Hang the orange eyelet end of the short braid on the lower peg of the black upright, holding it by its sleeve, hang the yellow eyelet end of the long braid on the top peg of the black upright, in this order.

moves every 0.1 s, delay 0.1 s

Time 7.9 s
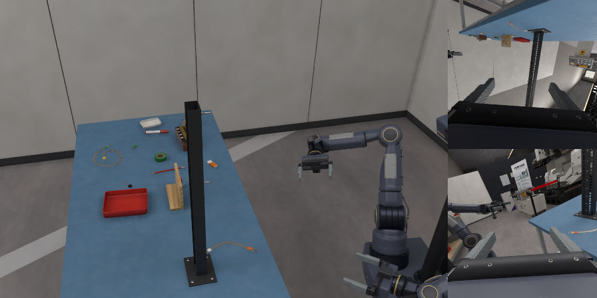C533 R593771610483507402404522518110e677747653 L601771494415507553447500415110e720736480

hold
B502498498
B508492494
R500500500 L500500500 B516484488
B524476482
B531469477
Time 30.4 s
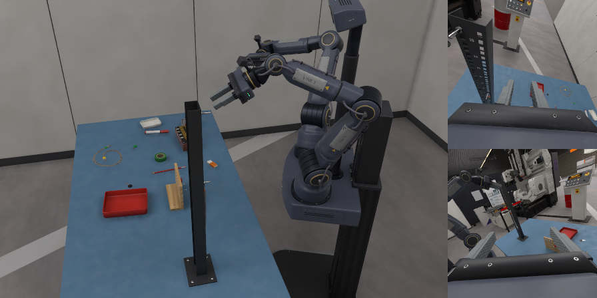C533 R526698721455507411414522545110e619674738 L489666574415552488475480595034e611662565

B560464500
B559464500
B560463500
B560463500
B560463500
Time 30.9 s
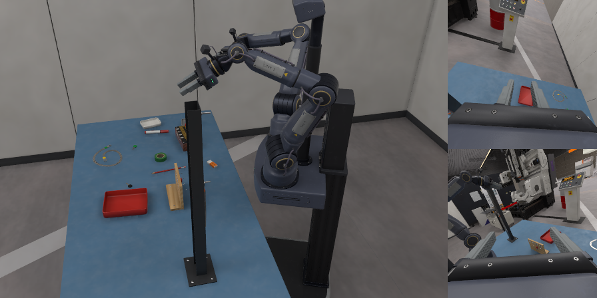C533 R496698747455507411414522545110e590675763 L460666599415552488475480595034e582662590

B557464500
B557465500
B553468500
B550469500
B547470500
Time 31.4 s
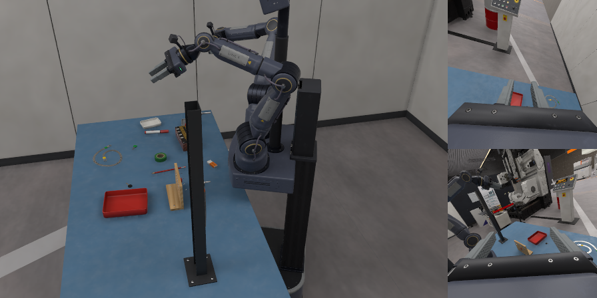C533 R468698772455507411414523545110e562675788 L432666624415552488475481595034e554662615

B542474500
B537477500
B533480500
B527484500
B521487500
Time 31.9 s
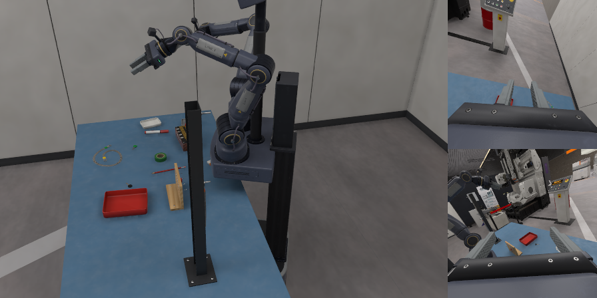C533 R448698789455507411414522545110e542674805 L412666641415552488475480595034e534662632

B516490500
B510494500
B504498500
hold
hold
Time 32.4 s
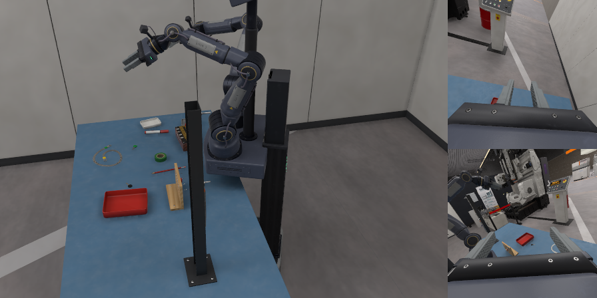C533 R442698795455507411414523545110e535674811 L405666647415552488475480595034e527662638

hold
hold
L495509505504499499500
L490519512508498498500
L483530519512497497500
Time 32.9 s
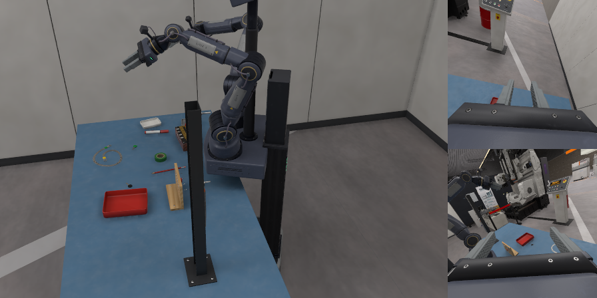C533 R442698795455507411414522545110e535675811 L404668649416553490474477594034e525661638

L478538525516496496500
L475542527518496495500
L476541526517496495500
L477541527517495495500
L477540527517494494500
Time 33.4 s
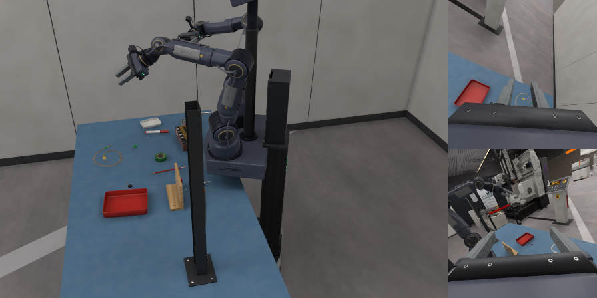C533 R442698795455507411414522545110e535674811 L393687661421561499465455582034e513659637

L477541527516494493500
L477541527516495493500
L478541526516494494500
L478540527516493493500
L478540527516494492500
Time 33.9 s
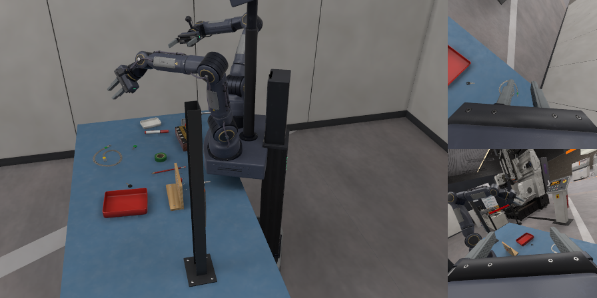C533 R442698795455507411414522545110e535674811 L379711677428569511450438560034e488660630

L477541527515493492500
L478541526514493492500
L478542526515493491500
L479541525515492491500
L479542525514492491500
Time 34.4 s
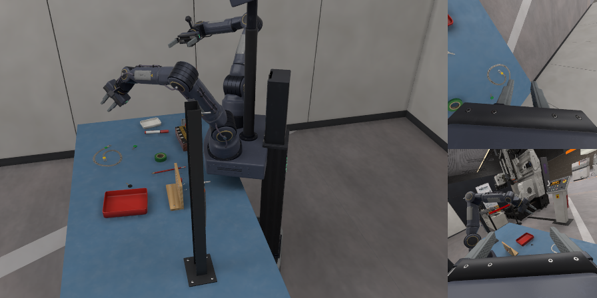C533 R442698795455507411414522545110e535674811 L366734692438575523433434534034e461670630

L479541525513493490500e458528509
L479543525513492490500e458532510
L480543523513492490500
L481543522512492489500
L482544520512491489500
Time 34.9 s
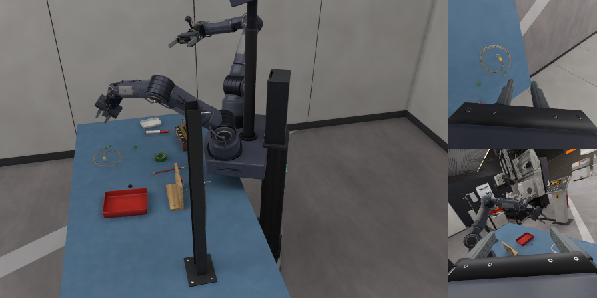C533 R442698795455507411414522545110e535674811 L354758706449579534417444507034e438685636

L484545520512492489500
L485547518511492488500
L487549516511491488500e475548510
L489549514510491488500e479550509
L491550511510492487500
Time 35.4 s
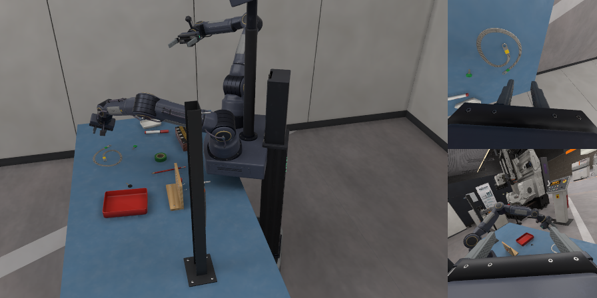C533 R442698795455507411414523545110e535674811 L344787718463581545407469480034e420713644

L493552510510491487500
L494549508508491488500
L496543507507493489500
L497533505506495491500
L499522503503496494500
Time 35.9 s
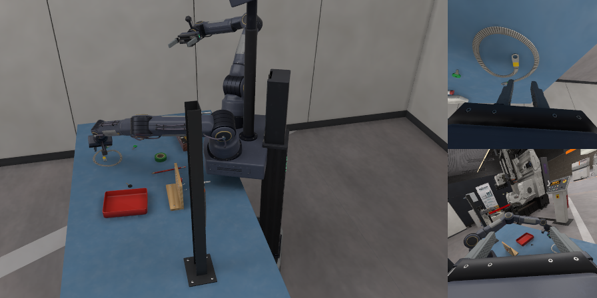C533 R442698795455507411414522545110e535674811 L340814724475581553407495464034e415738652

L500513502502498497500
L500505500
hold
hold
hold
hold
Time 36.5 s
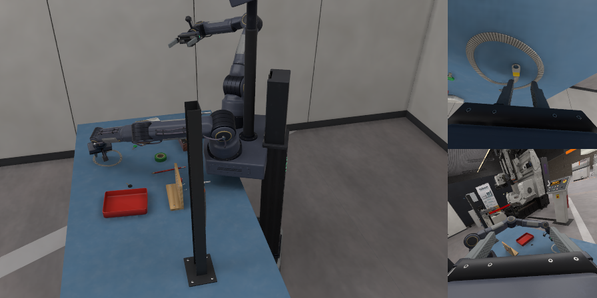C533 R442698795455507411414523545110e535674811 L340819724477581554408500461034e415742653

hold
L500499499
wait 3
L506503504500498500500
L511507508500497500500
L509509507500498501500
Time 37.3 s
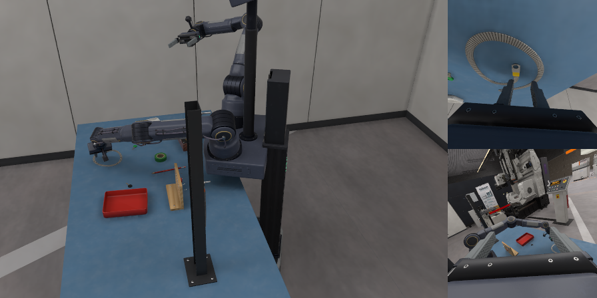C533 R442698795455507411414522545110e535674811 L341820725477581554408500460034e415742653

L504508502
L502506500500499500500e500507501
L501503499e500507500
L501501499
hold
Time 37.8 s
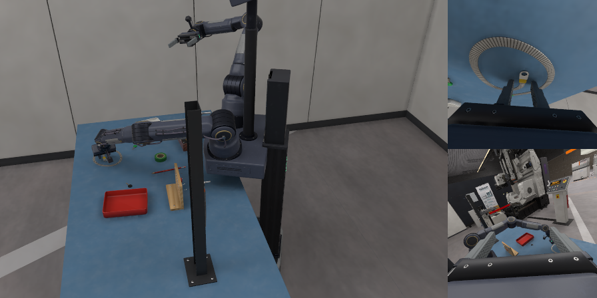C533 R442698795455507411414522545110e535674811 L343824727475581553409500458034e415743654

hold
L501500500500500500466
hold
hold
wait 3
L500500499
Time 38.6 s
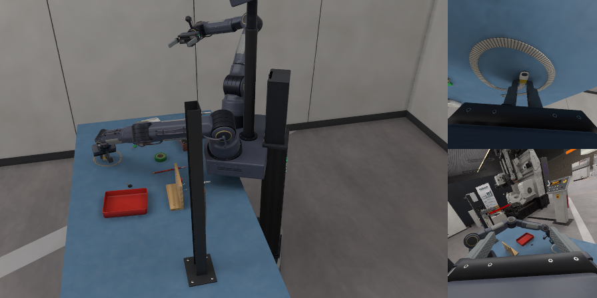C533 R442698795455507411414522545110e535674811 L343824727475581553409500458014e415743654

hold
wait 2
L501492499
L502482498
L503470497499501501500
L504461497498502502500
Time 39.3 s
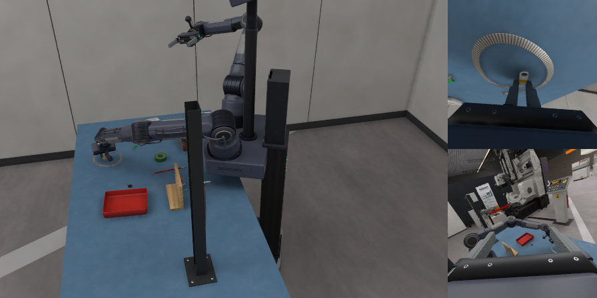C533 R441698795455507411414523545110e535674811 L343820727475581553409500458014e415740653

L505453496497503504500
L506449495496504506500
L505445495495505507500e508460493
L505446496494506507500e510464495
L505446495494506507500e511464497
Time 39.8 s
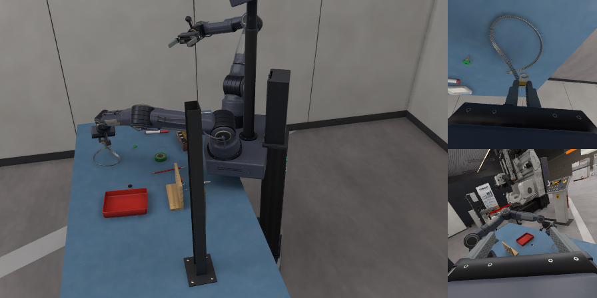C533 R442698795455507411414522545110e535674811 L345795725471582549408489463014e418719648

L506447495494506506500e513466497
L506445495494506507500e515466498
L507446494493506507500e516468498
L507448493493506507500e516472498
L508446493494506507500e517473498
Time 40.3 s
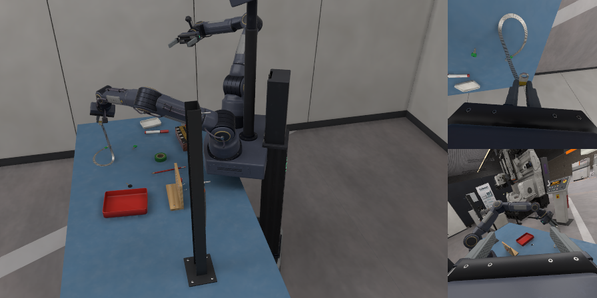C533 R442698795455507411414522545110e535674811 L348766723465583543407473476014e426699646

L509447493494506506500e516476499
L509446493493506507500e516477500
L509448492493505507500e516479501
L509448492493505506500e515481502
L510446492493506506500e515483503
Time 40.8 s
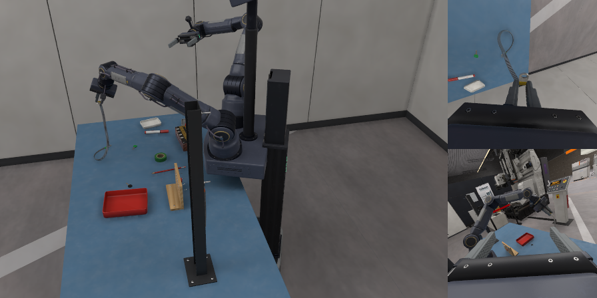C533 R442698795455507411414522545110e535674811 L352737719458583536409458491014e435685645

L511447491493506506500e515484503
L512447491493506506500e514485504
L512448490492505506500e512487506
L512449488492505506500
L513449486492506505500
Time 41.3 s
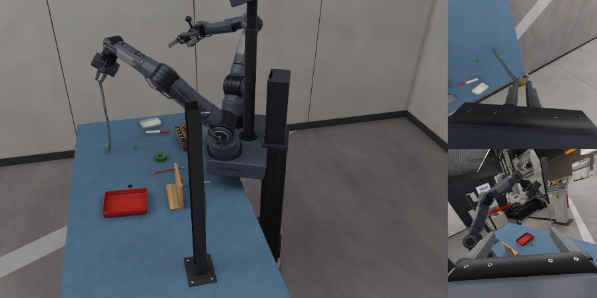C533 R442698795455507411414522545110e535674811 L358708714452583529415448508014e444676647

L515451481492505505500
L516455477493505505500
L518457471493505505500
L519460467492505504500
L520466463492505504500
